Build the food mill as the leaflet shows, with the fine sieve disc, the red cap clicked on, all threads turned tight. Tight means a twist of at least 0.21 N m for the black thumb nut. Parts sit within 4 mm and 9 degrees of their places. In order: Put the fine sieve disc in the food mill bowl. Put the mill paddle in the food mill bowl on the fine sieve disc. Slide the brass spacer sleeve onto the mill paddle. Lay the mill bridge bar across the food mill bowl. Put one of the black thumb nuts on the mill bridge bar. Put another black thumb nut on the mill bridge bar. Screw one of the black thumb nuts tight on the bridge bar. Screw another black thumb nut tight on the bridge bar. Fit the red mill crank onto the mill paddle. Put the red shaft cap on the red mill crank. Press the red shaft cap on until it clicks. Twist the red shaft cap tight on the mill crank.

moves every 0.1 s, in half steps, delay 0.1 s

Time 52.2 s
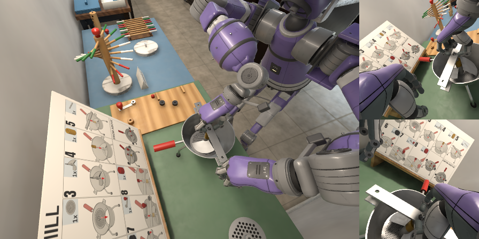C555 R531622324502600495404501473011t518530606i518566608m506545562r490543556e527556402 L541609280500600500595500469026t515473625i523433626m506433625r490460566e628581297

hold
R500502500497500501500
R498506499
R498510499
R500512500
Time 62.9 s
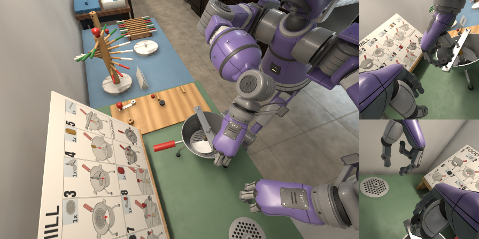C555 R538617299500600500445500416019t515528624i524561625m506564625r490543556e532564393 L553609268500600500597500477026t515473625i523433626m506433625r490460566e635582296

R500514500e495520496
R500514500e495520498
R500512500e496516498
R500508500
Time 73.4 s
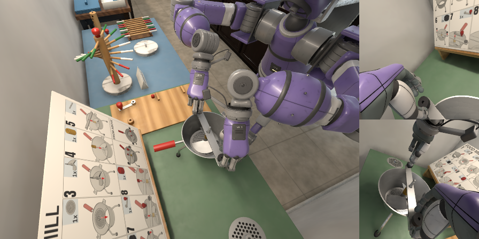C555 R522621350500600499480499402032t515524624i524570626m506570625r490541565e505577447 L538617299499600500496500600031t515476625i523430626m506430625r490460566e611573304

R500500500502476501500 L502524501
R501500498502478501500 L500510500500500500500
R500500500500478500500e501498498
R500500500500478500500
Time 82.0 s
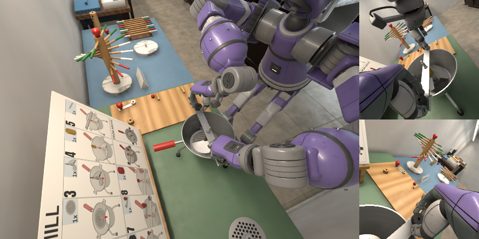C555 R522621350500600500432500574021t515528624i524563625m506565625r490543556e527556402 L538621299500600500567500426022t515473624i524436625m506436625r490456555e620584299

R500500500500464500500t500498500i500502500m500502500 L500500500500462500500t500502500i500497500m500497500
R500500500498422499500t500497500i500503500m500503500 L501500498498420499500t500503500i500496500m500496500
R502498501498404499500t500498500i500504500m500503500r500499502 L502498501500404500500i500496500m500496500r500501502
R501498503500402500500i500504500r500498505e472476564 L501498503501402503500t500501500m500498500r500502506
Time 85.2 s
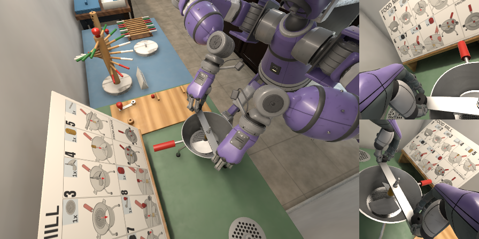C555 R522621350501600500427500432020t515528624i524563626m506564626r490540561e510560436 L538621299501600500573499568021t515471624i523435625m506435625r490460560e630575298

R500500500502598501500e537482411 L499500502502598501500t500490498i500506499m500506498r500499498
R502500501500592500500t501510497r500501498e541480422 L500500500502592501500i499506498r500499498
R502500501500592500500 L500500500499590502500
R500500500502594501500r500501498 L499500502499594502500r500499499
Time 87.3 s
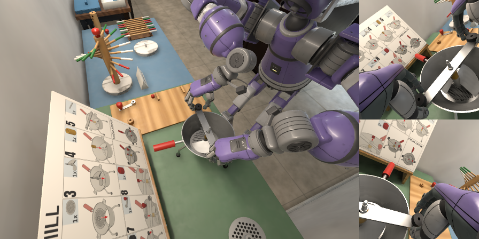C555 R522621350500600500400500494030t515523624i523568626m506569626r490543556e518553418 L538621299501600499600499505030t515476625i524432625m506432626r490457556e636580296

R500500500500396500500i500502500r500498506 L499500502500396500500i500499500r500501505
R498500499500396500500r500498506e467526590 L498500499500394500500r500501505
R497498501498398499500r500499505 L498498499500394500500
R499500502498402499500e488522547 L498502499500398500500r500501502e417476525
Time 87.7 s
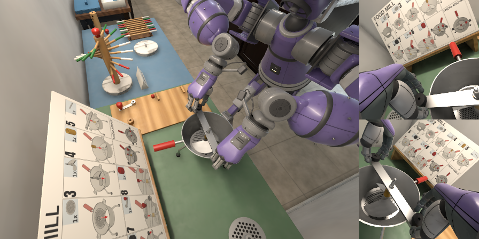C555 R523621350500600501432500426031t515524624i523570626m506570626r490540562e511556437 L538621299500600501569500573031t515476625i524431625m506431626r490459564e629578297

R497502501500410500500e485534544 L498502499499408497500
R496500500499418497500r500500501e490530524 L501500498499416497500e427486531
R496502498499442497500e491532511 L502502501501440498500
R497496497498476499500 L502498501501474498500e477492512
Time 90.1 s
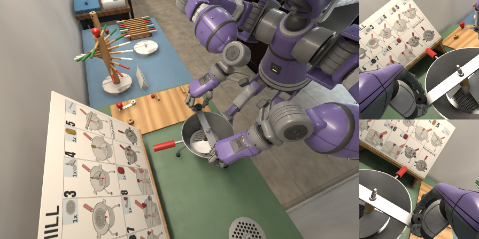C555 R522621350500600499401500485020t515528624i524563625m507564625r490540559e514558423 L538621299501600500599499514020t515471624i524435626m506436625r490459558e636578296

R500500500501598498500e547484427 L499498502500596500500r500499499
R500500500501600498500r500501499 L499500502500602500500e440532508
R500500500500596500500e538506443 L499500502500602500500
R502500501500566500500 L501498503500570500500m500505498r500499499
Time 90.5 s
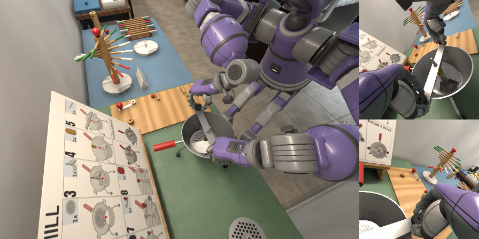C555 R522621350500600500417500556020t515528624i524563625m507564625r490541557e523556407 L538621298500600500583500444020t515471624i523435625m506437625r490458557e629584297

R502498501501528498500r500501499 L501498503500530500500
R502498501501506498500
hold
Rt502510498i499496499m499494498 Lt501490498i500503499m500503499
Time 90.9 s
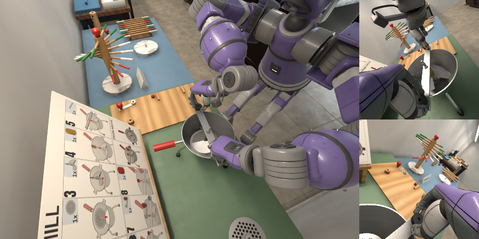C555 R522621350500600500431500572020t515528624i524563625m507564625r490543556e526557403 L538621299500600501568501427020t515472624i523436625m506437625r490457556e620586299

Rt501504499i500498499m500498499 Lt500496499i500501499m500501499
Rt500499500i500501500m500501500 Lt500501500i500499500m500499500
R500500500 Lt500501500m500499500
R500500500500498500500t500498500i500501500m500502500 L500500500498496499500t500502500i500498500m500498500
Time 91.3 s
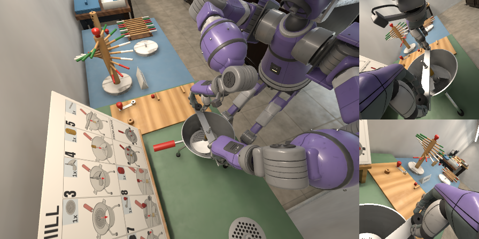C555 R522621350500600500431500572022t515527624i524564625m507565626r490543556e526557403 L538621299500600501568501427023t515473624i524435625m506436625r490457556e620586299

R500500500500466500500t500498500i500502500m500502500 L500500500498462499500t500502500i500497500m500498500
R500500500500424500500t500496500i500504500m500504500 L500500500498420499500t500503500i500496500m500496500
R502498501500406500500t500497500i500504500r500499502e473474556 L502500501500404500500r500500501e574484486
R501498503500406500500t500499500i500503500r500498504 L502498501501406503500t501501500m500497500r500502505
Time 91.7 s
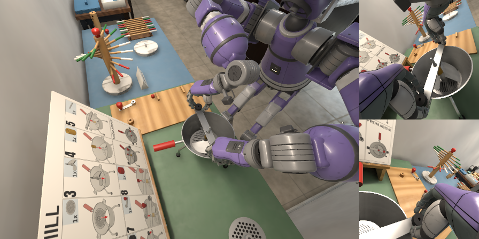C555 R522621350500600500409500541029t515524624i524567625m507568626r490543556e524555407 L538621298501600500591499459029t514476624i524431625m506433625r490457556e628585297

R499500502500408500500r500498506 L500500500501408503500r500501505
R500500500500406500500i500501500r500499506 L499502502500406500500r500501505
R500500500500406500500r500500505 L499500502500404500500r500501505
R500500500500400500500r500500504e465514590 L500498500500398500500r500501505
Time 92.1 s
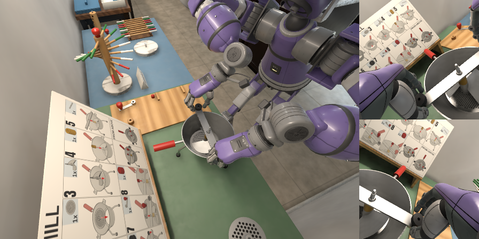C555 R522621350500600500404500470031t515524624i524569625m507570626r490540563e517553422 L538621299501600500596499528031t515476624i524430625m506430625r490459562e636581296

R499500502501396498500 L498498499500394500500
R499500502499396497500 L498500499500392500500
R497500501498398499500e478534569 L498500499500396500500e417486520
R496500500498408499500 L500500500500406500500
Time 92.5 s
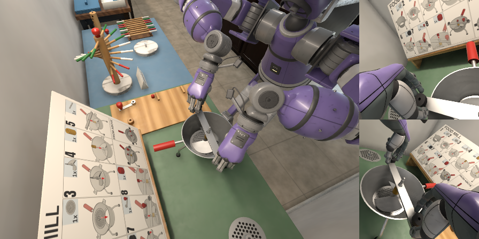C555 R523621351500600501453501412031t515524624i524570625m507570626r490540566e510558441 L538621299499600501547500588031t515476624i524430625m506430625r490460566e625578298

R498500499501418498500 L500500500501416498500e424492528
R499500497499436497500 L500502500501432498500e440486526
R498500499498468499500 L500500500499466497500
hold
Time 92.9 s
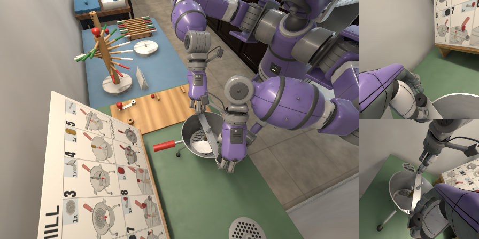C555 R522621350500600500505500400031t515524624i524570625m507570626r490540566e508564447 L537621299499600500494500600031t515476624i524430625m506430625r490460566e610575304

R502502501500498500500
L500500500500500500500
R498500499 L499500502
hold
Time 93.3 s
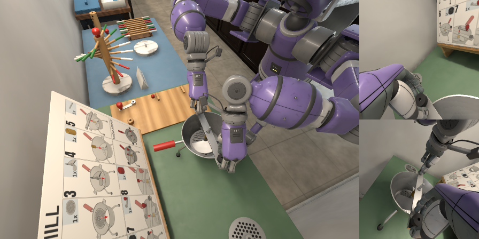C555 R522621350500600500507500400031t515524624i524570625m507570626r490540566e507565448 L538621299500600500493500600031t515476624i524430625m506430625r490460566e609575305

Rt500505500i500495500m500494500 Lt500495500i500505500m500505500
hold
Rt500505500i500495500m500494500e500502500 Li500505500m500505500e502488501
R500500500500502500500t500499500i500495500m500494500 Lt500496500i500501500m500505500
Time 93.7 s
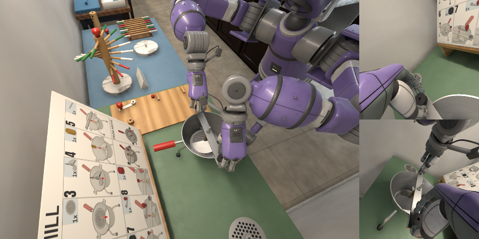C555 R522621350500600500507500400023t515527625i524565625m507565626r490540566e507565448 L538621299500600500493500600023t515472624i524434626m506435626r490460566e609575305

Rt500499500i500495500m500499499 L500500500t499500500i500501500m500501500e501484503
Rt500502500i500499500m500498499 L500500500500502500500t500496499i500503499m500502499r500500499e502490501
R499502502500516500500t500508498i499499499m500496498 L500500500500518500500t501491498i499506499m500504498r500500497e514500493
R499500502502548501500t501512497i499497499m499494498r500500497 L500500500500548500500t501492498i499505499m500503498
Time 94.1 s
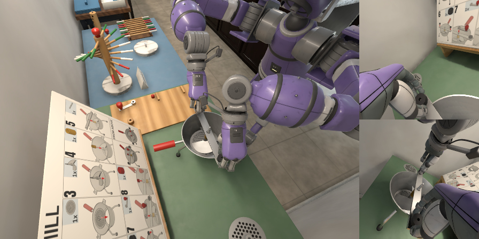C555 R522621350500600500504500400022t515526625i524563626m507564626r490540566e507565448 L538621299500600500495500600021t515472624i524435626m506436626r490460565e609572305

R502500501502572501500t501509498i499496499e503492484 L500500500502572501500t501492498i499505499m500504498r500500497
R502500501500590500500m499493498r500500497e500510465 L500500500502590501500r500500497
R500500500499602497500t501509498i499495498m500492497r500500497 L499500502500602500500t500492498i499506498m500504499
R500500500500608500500t501510497i499494498 L499500502500606500500t500491498r500500497
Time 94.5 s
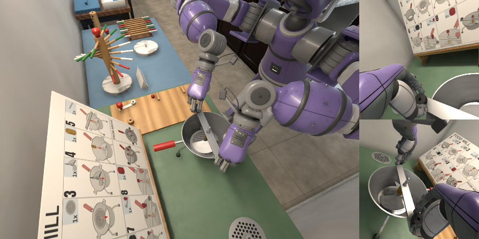C555 R522621350500600500450500414020t515528624i524563626m506564626r490540562e508563444 L538621299500600500551500586020t516471624i524435626m506436625r490460561e622573300

R500500500500610500500t501511497r500500497e530468406 L500500500500608500500t500490497m500505498
R500500500500602500500r500500497 L500500500500602500500t501489497i499507498m500506498r500499497
R502500501502596501500e538480412 L499500502499596502500
R500500500502598501500r500501498 L499500502501596503500r500499498
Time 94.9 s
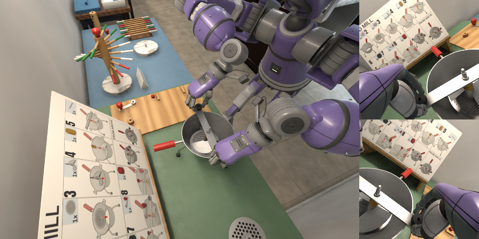C555 R522621350500600499403500475020t515528624i524562625m506563626r490540559e513558426 L538621299501600500597499525020t515471624i523435625m506436625r490459558e635578296

R500500500500594500500e539496425 L500500500500594500500
R502500501501596498500 L499500502500598500500
R501500503501598498500t502512497i499496499r500501499e540498439 L499500502500602500500m500504498r500499499
R502500501502588501500e542490449 L499500502500594500500
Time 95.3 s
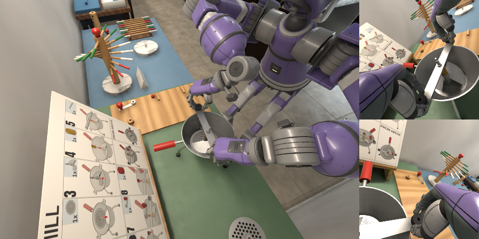C555 R522621350500600500411500546020t515528624i524562625m506563626r490541557e521558410 L538621298500600500589500455020t515471624i523436625m506437625r490458556e631583297

R502500501502552501500 L501498503499556502500
R500498500500516500500r500501499
Rt501510498
Rt501508498i500497499m500494498
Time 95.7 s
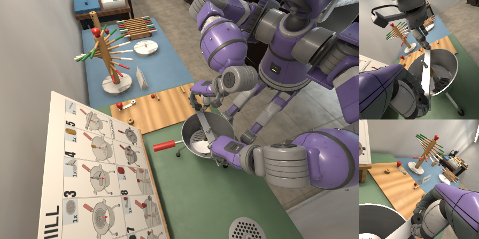C555 R522621350500600500430500572020t515528624i524563625m506563626r490543556e526557403 L538621298499600500569501427020t515471624i523436625m506437625r490457556e621585299

Rt501505499i500498499m500496499 Lt500492498i500504499m500503499
R502500501t500502500i500499500m500499500 Lt500498500i500501500m500501500
Rt500499500i500501500m500501500 Lt500501500i500499500m500499500
Ri500501500m500501500 Lt500501500i500498500m500498500
R500500500500488500500t500498500i499502500m500502500 L500500500501486498500t500502500i500498500m500498500
R500500500500448500500t500498500i499503500m500503500 L500500500501446498500t500502500i500497500m500497500
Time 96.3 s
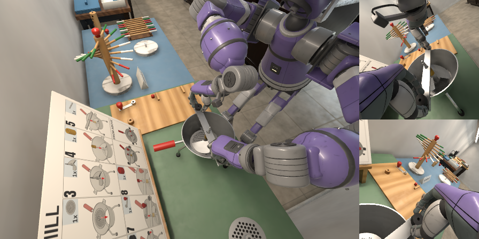C555 R522621350500600500429500571023t515526624i524564625m507565626r490543556e526557403 L538621299500600500570500429024t515474625i524434625m505435625r490457556e621584299

R500500500500414500500t500496500i500504500m500504500e479474548 L500500500500412500500t501503500m500497500e574484486
R502498501500402500500t500498500i500504500m500504499r500499503 L502500501499400502500t501502500
R501498503500406500500r500498506 L502500501499404502500t500501500i500499500m500498500r500501503
R498500499500408500500r500497507 L500500500502406501500i500499500r500502506
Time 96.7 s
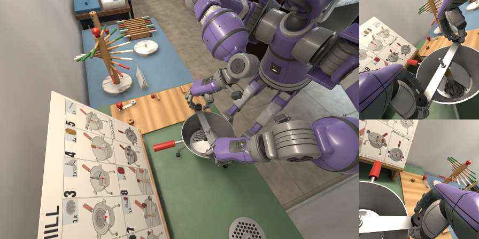C555 R523621350500600500401500517031t515523624i524569625m507570626r490542557e522553412 L538621299500600500599499483030t516477624i524432625m505432625r490457556e633581296

R498500499500406500500r500499506 L499500502502406501500i500499500m501498500r500503506
R500500500500404500500r500500504e464506587 L500500500500402500500r500501506e479492504
R501500503499398497500 L498500499500396500500r500500504
R499500502501394498500r500500502 L498500499500392500500r500500503
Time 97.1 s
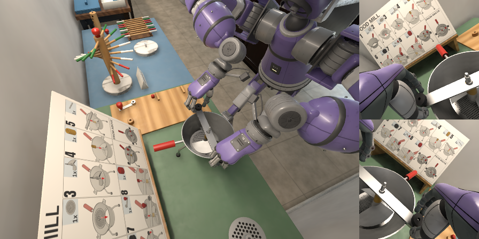C555 R523621350500600500416500446032t515523625i523569625m507570625r490541565e515553428 L538621299500600500585500553031t515477624i524431625m506430625r490460563e634578297

R497500501500396500500 L497500501500394500500r500500502e420480518
R498500499498402499500 L498500499498400499500
R498500499499412497500e491522531 L501498498499410497500e422480529
R496500498499420497500e489532519 L502502501501418498500e428480534
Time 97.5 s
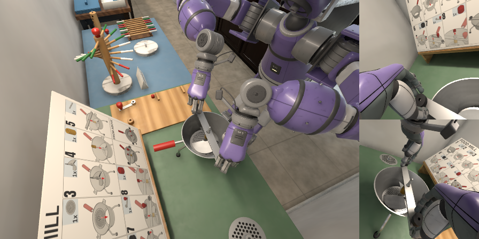C555 R523621351499600501476500403032t515523625i523569625m507570625r490540566e509560445 L538621299499600500525500597031t515477624i524431625m506430625r490460566e619575300

R496498498498450499500 L500500500501446498500
R497500501498480499500
R502500501500496500500
L502502501500500500500
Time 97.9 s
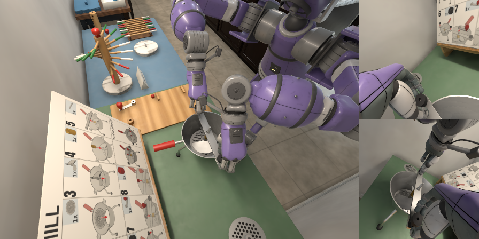C555 R522621350500600500507500400032t515523625i523569625m507570625r490540566e507564448 L538621299500600500493500600031t515477624i524431625m506430625r490460566e609573305

hold
R498500499 L499500502
hold
Rt500505500i500496500m500496500 Lt500495500i500504500m500504500
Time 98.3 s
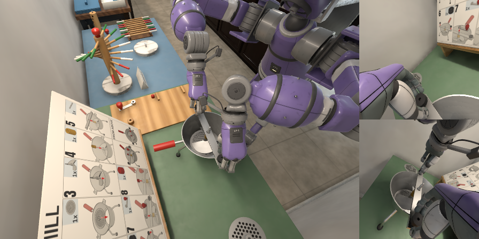C555 R522621350500600500507500400032t515523625i523569625m507570625r490540566e507565448 L538621299500600500493500600031t515477624i524431625m506430625r490460566e609573305

Rt500506500i500495500m500495500 Lt500494500i500505500m500505500
Ri500495500m500495500 Li500505500m500505500
Rt500500499i500495500m500495500 Lt500495500i500501500m500505500
R500500500500502500500i500495500m500495500 L500500500500502500500t500499500i500501500m500501500
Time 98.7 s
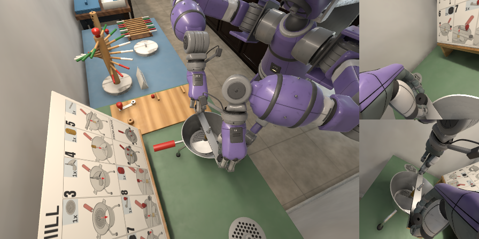C555 R522621350500600500507500400023t515527625i523565626m507565625r490540566e507564447 L538621299500600500493500600023t515472625i524434626m506435625r490460566e609573305

Rt500502500i500499500m500499500 Lt500495498i500504499m500502499r500500499
R500502500500514500500t501508499i500498499m499499499r500500499 L500502500500514500500t500492497i499505498m500503498r500500497
R499502502500544500500t501513497i499497498m499497498r500500497 L500502500500544500500i499505499e535496485
R502500501500570500500t501513497i499495498m500495498e504490486 L500500500500570500500t501492498m500504499r500500497
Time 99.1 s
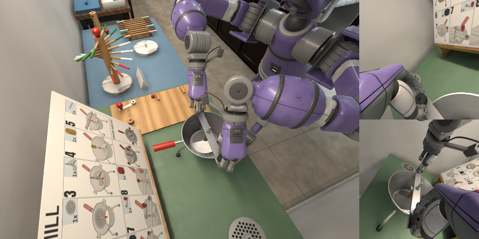C555 R522621350500600500497500400021t515527624i524563626m506564625r490541566e508564447 L538621299500600500502500600021t515471624i524435625m506435625r490460564e610573304

R502500501500586500500r500500497e500506470 L500500500500588500500r500500497
R500500500501602498500i499494499m500494498r500500497 L500500500500602500500i500506499r500500497
R499500497500608500500r500500497 L500500500502606501500r500500497
R499500497500610500500m499493497r500500497 L500500500502608501500t501491498r500499497e571518487
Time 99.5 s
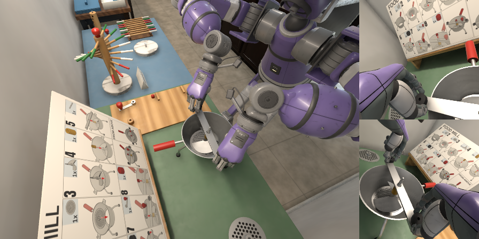C555 R522621351501600500435501424020t514529624i524564625m507565625r490541562e509562441 L538621299501600500565500576021t515471624i524435626m507436625r490460560e625574299

R500500500500606500500 L499500502502604501500t501490498i499506498m500504498
R500500500500600500500t503511497m500494498r500501497e537482409 L499500502500598500500t501489498m499505498r500499498
R500500500502594501500 L499500502499594502500t501489497r500499498
R499500502503594499500e540494424 L499500502499594502500
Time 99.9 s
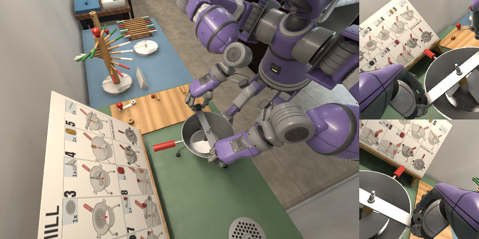C555 R522621350500600499400500491020t514528624i523563625m506564625r490541558e515557422 L538621299501600500600499509020t515471624i524435625m506436625r490459557e636578296

R500500500501594498500t503512497m500495498r500501498 L500500500500594500500r500499499e457538503
R500500500500598500500e543496436 L499500502500602500500t502489497r499499499
R500500500502592501500 L499500502502598501500
R502500501500554500500 L499500502500560500500
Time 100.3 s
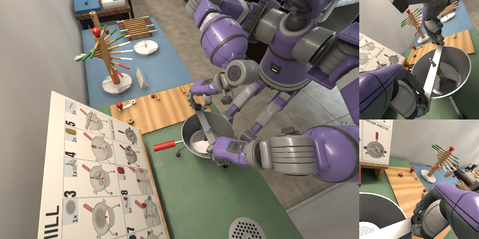C555 R522621350500600500419500559020t515528624i523563626m507564625r490542556e523556407 L538621298500600500580500441020t515471624i524435625m506436625r490457556e628585297

R500500500500518500500
L500498504498504499500
R500500500
Rt502508498i499496498m500496498r500501500 Lt500492498i499504499m501502499
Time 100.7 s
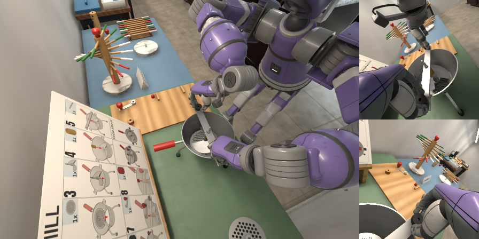C555 R522621350500600500430499571020t515529624i524563626m507564625r490542556e526558403 L538621298500600501569501427020t516471624i524436625m505437625r489457555e621585299

Rt500502500i500499500m500499500r500501500 Lt500498500i500501500m500501500
Rt500499500i500501500m500501500r500499500 Lt500501500i500499500m500499500
Rt500499500i500501500m500501500r500499500 L502500501498498499500t500501500i500498500m500498500
R500500500500490500500t500498500i500502500m500502500 L500500500498488499500t501501500i500497500m500498500
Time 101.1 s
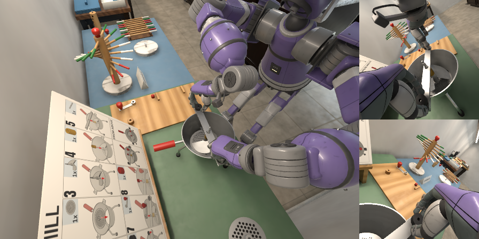C555 R522621350500600500430500571023t514527624i524564626m507565626r490542556e526558403 L538621299500600500569501427023t515474625i524435625m506436625r489457555e621585299

R500500500500452500500t500498500i500503500m500503500 L500500500500450500500t501501500i500497500m500497500
R500500500500418500500t500496500i500504500m500504500e479474548 L501500498500412500500t501503500i500497500m500497500e572486486
R501500503500406500500 L502500501500402500500
R501498503500404500500t501499500i500503500r500499503 L501498503500404500500t500501500m500498500r500501503
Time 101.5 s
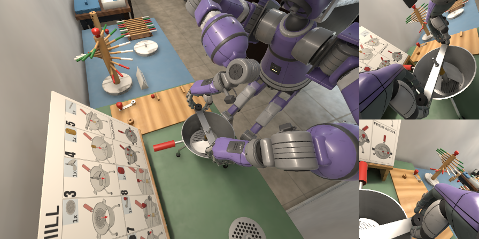C555 R522621350500600500407499536030t514524624i524568626m507569625r490542556e523555408 L538621298500600500593500464029t516476625i524431625m506433625r489457555e629584297

R500500500501406498500r500499505 L499500502500406500500t499500500m500498500r500501505
R500500500501408498500r500498506 L500500500499406502500r500501506
R500500500500404500500r500499506e464506587 L500500500500402500500r501501506
R500500500498396499500r500500505 L497500501502396501500r501501505
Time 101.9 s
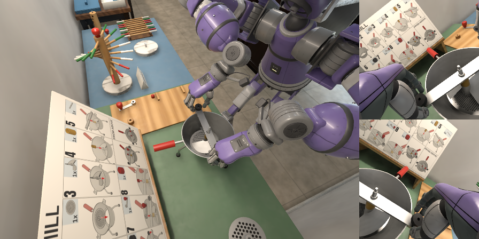C555 R522621350500600501406500466031t515523624i524570626m507570625r490540561e516554423 L538621299500600500594500534031t515477625i524431625m506431625r489459561e636580296

R499500502500394500500 L498500499500392500500m501500500
R499500502500398500500r500500502 L498500499500396500500r500501502
R498502499499404497500e483528564 L500500500500400500500
R498500499499412497500 L500500500499408497500
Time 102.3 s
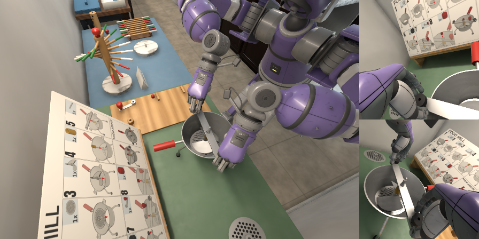C555 R523621351499600501458500409031t515523624i524570626m507570625r490540566e509559442 L538621299499600501543500590031t515477625i524431625m507431625r490460566e624577299

R498500499498416499500 L500500500499414497500e424484530
R496500498498444499500 L499500502501444498500
L500500500500478500500
R500500500500496500500
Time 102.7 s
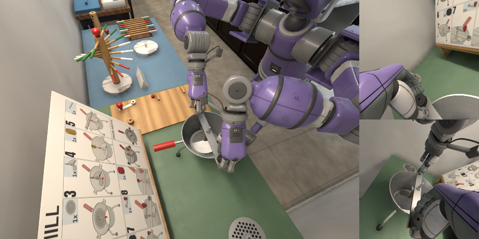C555 R522621350500600499507499400031t515523624i524570626m507570625r490540566e507565448 L537621299499600500494500600031t515477625i524431625m507431625r490460566e610575304

hold
L499500502501500498500
hold
R500500500t500502500i500498500m500498500 Lt500497500i500502500m500501500
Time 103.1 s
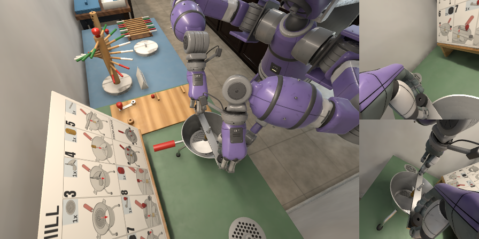C555 R522621350500600499507499400031t515523624i524570626m507570625r490540566e507565448 L538621299500600500493500600031t515477625i524431625m507431625r490460566e609575304

Rt500505500i500494500m500495500 Lt500494500i500505500m500504500e500492500
Rt500505500m500495500 L500500500t500494500
Rt500505500i500494500m500495500e501498498 Lt500494500i500505500m500504500e501484503
R500502500503502499500t500499500i500494500m500495500 Lt500500499i500501500m500504501
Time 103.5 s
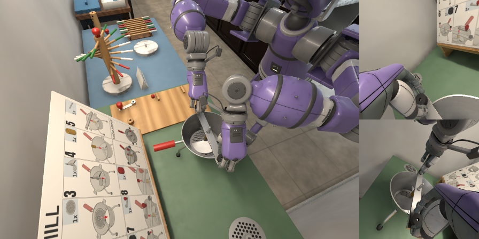C555 R522621350500600499507499400023t515527625i524565626m507565626r490540566e507565448 L538621299500600500493500600023t515472625i524434626m507434625r490460566e609574305

Rt500502499i500498499m500499499 Lt500498499i500502499m499500500
R500502500500504500500t500507498i499497498m499497498r500500499 L500500500500504500500t500493498i499504499m499501499
R499502502500528500500t501512497i499496498m499496498r500500497 L500500500500530500500t501488498i499505499m500503498r500500497e526492490
R501500503500558500500t501513497i499495499m500495498e505486493 L500500500500560500500t501487497i499506499m500505498
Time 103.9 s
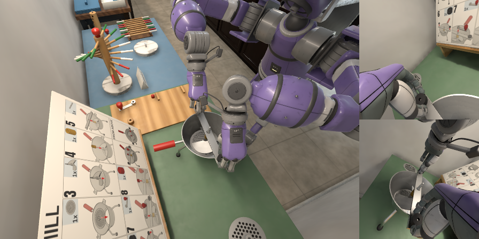C555 R522621350500600500502500400021t515528624i524563625m506564625r490540565e507565447 L538621299500600500497500600021t515471624i524435626m506435625r490460566e610572305

R502500501500580500500r500500497e500504480 L500500500500580500500i499507498r500500497
R501500498500596500500t501510498m500493498r500500497e501504457 L500500500500594500500r500500497e581522470
R501500498500604500500i499494498r500500497 L500500500502602501500
R501500498500608500500r500500497 L501500498502608501500r500500497
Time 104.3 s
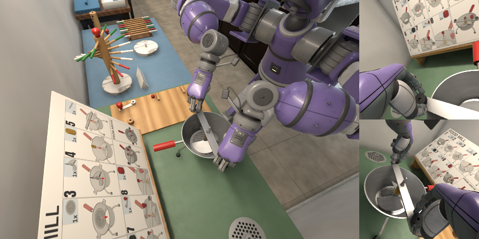C555 R522621351501600500443501418020t515529624i524563626m507565625r490540561e508564443 L538621299501600500557499582020t515470624i524435625m506435625r490460561e623573299

R500500500500604500500 L500500500499606502500e560516487
R500500500502600501500t503511497r500501497e536476409 L500500500499600502500r500499497
R500500500502598501500e541478411 L500500500502596501500
R500500500500592500500 L500500500500592500500
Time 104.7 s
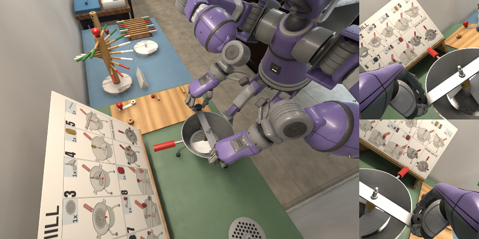C555 R522621350500600500402500482020t515528624i524563625m506564625r490541558e513559424 L538621299501600500598499518020t515470624i524435625m506435625r490459558e636577296

R500500500500592500500t502511497m500495498r500501499e544484430 L497500501499594502500r500499499
R500500500500596500500e547486433 L497500501500596500500
R500500500500598500500e542498440 L499500502500602500500
R500500500500574500500m499494498r499501499 L498500504500582500500t500488497r500499499
